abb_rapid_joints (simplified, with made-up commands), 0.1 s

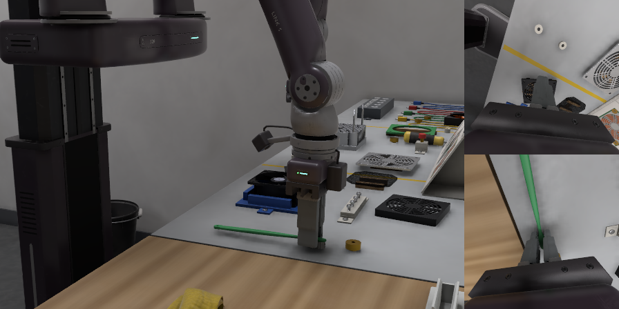R joints 7 61 30 64 0 26 -5, 498 -246 840, -2 0 -100, 4 100 0, 13. L joints 5 50 15 119 -41 -7 -35, 363 198 898, 3 -8 -100, 94 33 0, 0. Torso joints 833. Base. Camera 722 -1064 1163, -38 89 -23, 92 39 0
T_ROB_R: MoveAbsJ [7.4,61.0,29.8,64.4,-0.1,25.6,-4.9], v10, fine, tool0;
T_ROB_R: g_MoveTo 13.2;
T_ROB_L: MoveAbsJ [5.5,49.7,15.4,119.2,-40.9,-7.5,-35.4], v10, fine, tool0;
T_ROB_L: g_MoveTo 0.0;
Set_torso [832.5];
Set_base [0.0,0.0,0.0];

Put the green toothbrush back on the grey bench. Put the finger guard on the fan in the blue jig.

T_ROB_R: MoveAbsJ [7.4,60.8,30.0,64.6,-0.1,25.0,-4.9], v30, fine, tool0;
T_ROB_R: g_MoveTo 30.3;
T_ROB_L: MoveAbsJ [3.6,46.5,21.8,115.7,-24.4,-6.8,-31.5], v300, fine, tool0;
